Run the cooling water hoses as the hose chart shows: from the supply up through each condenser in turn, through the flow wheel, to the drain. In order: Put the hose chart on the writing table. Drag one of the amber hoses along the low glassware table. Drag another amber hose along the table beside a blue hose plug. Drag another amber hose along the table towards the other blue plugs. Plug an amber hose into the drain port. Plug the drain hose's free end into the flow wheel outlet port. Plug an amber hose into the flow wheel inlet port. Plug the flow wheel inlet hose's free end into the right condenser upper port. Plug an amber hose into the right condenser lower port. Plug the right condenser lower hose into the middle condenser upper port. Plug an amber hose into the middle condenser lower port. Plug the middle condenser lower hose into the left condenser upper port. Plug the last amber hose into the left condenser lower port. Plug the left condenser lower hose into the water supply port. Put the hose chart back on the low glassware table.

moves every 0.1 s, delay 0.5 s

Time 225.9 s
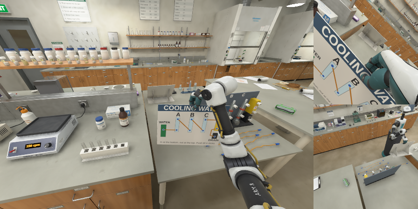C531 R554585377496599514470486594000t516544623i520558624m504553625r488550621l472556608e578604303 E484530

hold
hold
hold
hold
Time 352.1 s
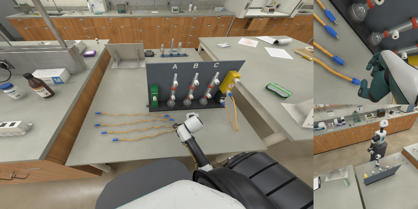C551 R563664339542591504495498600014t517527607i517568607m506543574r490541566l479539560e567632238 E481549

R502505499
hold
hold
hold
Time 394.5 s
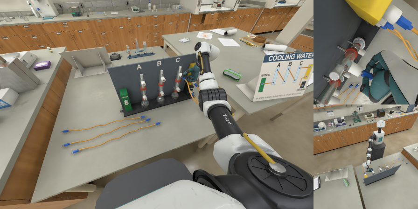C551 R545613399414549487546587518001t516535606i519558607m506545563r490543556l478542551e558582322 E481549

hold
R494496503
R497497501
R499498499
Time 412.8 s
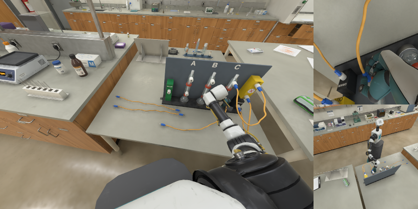C551 R628646371590530530467594506003t519532607i520557608m507545562r490542556l478542551e590611280 E481549

hold
hold
hold
hold
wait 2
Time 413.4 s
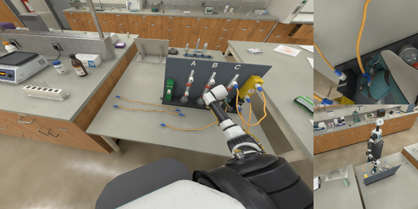C551 R628646371590530530467594506003t519533607i520557608m507545562r490542556l478542551e590611280 E481549

hold
hold
hold
hold
hold
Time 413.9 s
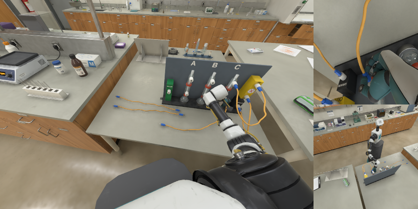C551 R628646371590530530467594506003t519533607i520557608m507545562r490542556l478542551e590611280 E481549

R500498499500497500500
R501498499500494500500
R501498499501492500500r499501500
R500499499501492500500
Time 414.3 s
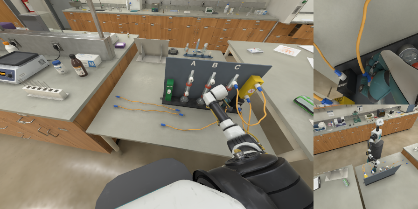C551 R628646372590530530467594506003t519533607i520557608m507545562r490542556l478542551e590611280 E481549

R500498502
R500498504
R499498505
R499498505
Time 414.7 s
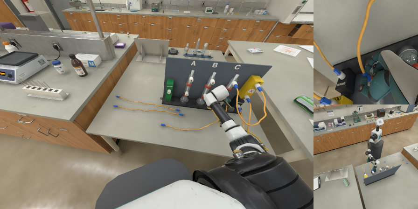C551 R629646372588530537466594504003t519533607i520557608m507545562r490543556l478542551e593609278 E481549

R500498504
R501498504
R500497505t499509495i501489494
R499496507t499511494i502487493
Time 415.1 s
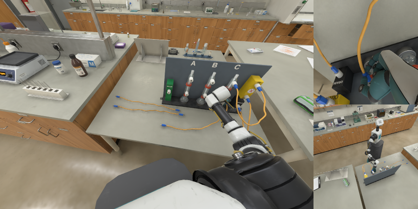C551 R629646374587530540466594504003t519533607i520557608m507545562r490543556l478542551e593609278 E481549

R499495508t499513492i502485491
R500494508t500515491i504483489
R500494507t499517490i504481488
Rt499518489i504479486
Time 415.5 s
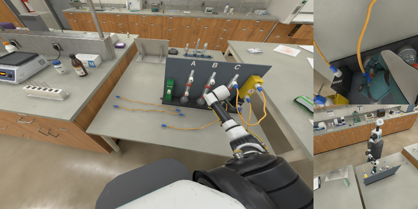C551 R629646375587530540466594504003t519533606i519557608m507545562r490543556l478542551e591610280 E481549

hold
hold
R499496502
R499497499
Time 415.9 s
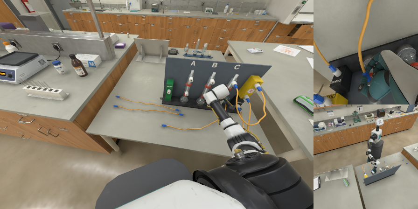C551 R629646377587530540466594503003t520534606i519558608m507545562r490543556l478542551e589610282 E481549

R499498498
R498499496500500500500
hold
hold
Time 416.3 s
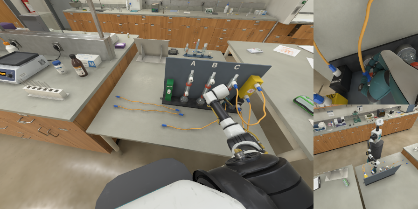C551 R629646377586530540466594503002t520534606i519558608m507545562r490543556l478542551e590610282 E481549

hold
R499498498499498500500
R499498498498496501500
R500498498498495501500
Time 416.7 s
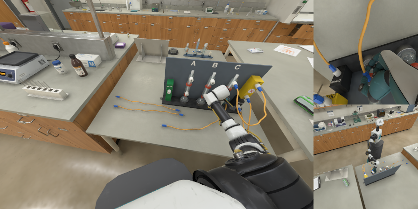C551 R629646375586530541466594503002t519534606i519557609m507545562r490543556l478542551e591610280 E481549

R500498499498496500500t499516490i504481486
R500497501499497500500t499515490
R500496504
R500495506t498513492i504482488
R500494508500500500500t498515491i504481486
